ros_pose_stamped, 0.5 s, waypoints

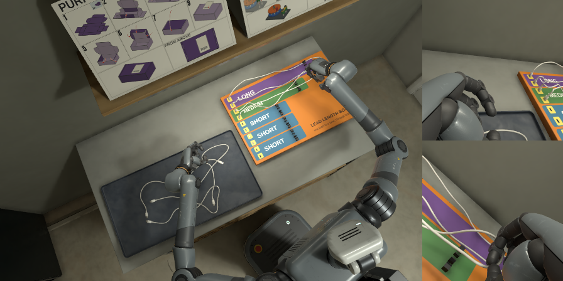R 589 -525 132, 0 0 -100, 99 -14 0, 0, tips 17 38 108, 24 51 110, 6 44 75, -13 40 67. L 630 69 117, -26 -72 -64, -97 19 17, 9, tips 18 -28 107, 26 -64 109, 6 -44 74, -13 -40 67. Base. Camera 286 218 1508, 25 -14 -96, -63 -77 -5
right_pose: {position: {x: 0.5895, y: -0.5245, z: 0.1319}, orientation: {x: 0.754, y: 0.657, z: -0.001, w: 0.000}}
right_gripper: {position: 0.0000}
right_thumb: {thumb_x: 0.0174, thumb_y: 0.0383, thumb_z: 0.1082}
right_index: {index_x: 0.0242, index_y: 0.0509, index_z: 0.1097}
right_middle: {middle_x: 0.0056, middle_y: 0.0440, middle_z: 0.0750}
right_ring: {ring_x: -0.0131, ring_y: 0.0403, ring_z: 0.0667}
left_pose: {position: {x: 0.6301, y: 0.0695, z: 0.1165}, orientation: {x: 0.602, y: -0.676, z: 0.203, w: 0.373}}
left_gripper: {position: 0.0088}
left_thumb: {thumb_x: 0.0176, thumb_y: -0.0285, thumb_z: 0.1071}
left_index: {index_x: 0.0255, index_y: -0.0640, index_z: 0.1089}
left_middle: {middle_x: 0.0056, middle_y: -0.0436, middle_z: 0.0743}
left_ring: {ring_x: -0.0131, ring_y: -0.0404, ring_z: 0.0666}
base: {forward: 0.0000, left: 0.0000, turn_left: 0.000}

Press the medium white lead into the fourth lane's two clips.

right_pose: {position: {x: 0.5935, y: -0.5247, z: 0.1167}, orientation: {x: 0.772, y: 0.636, z: 0.001, w: -0.005}}
right_gripper: {position: 0.0001}
right_thumb: {thumb_x: 0.0184, thumb_y: 0.0460, thumb_z: 0.1040}
right_index: {index_x: 0.0237, index_y: 0.0434, index_z: 0.1045}
right_middle: {middle_x: 0.0056, middle_y: 0.0441, middle_z: 0.0703}
right_ring: {ring_x: -0.0132, ring_y: 0.0403, ring_z: 0.0620}
left_pose: {position: {x: 0.6302, y: 0.0692, z: 0.1165}, orientation: {x: 0.602, y: -0.676, z: 0.203, w: 0.373}}
left_thumb: {thumb_x: 0.0176, thumb_y: -0.0287, thumb_z: 0.1070}
left_index: {index_x: 0.0256, index_y: -0.0640, index_z: 0.1089}
left_middle: {middle_x: 0.0056, middle_y: -0.0437, middle_z: 0.0740}
left_ring: {ring_x: -0.0132, ring_y: -0.0398, ring_z: 0.0661}
